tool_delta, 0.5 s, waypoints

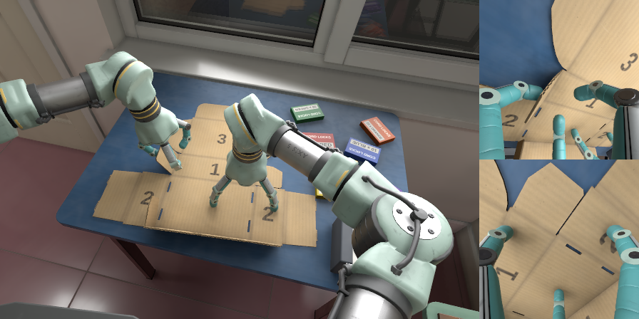R 27 605 348, 0 100 1, -6 1 -100, 142, tips 0 -78 146, 69 41 146, -69 40 146. L -145 582 428, 22 97 -2, 59 -12 80, 47, tips 0 31 133, 28 -16 133, -27 -16 133. Base. Camera 620, 2 81 58, 100 -2 0

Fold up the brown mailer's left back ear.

R502503518500501500498t500501501i498498501m502499501 L447531534493488500499t500501501i499501499m501500500 B500500500
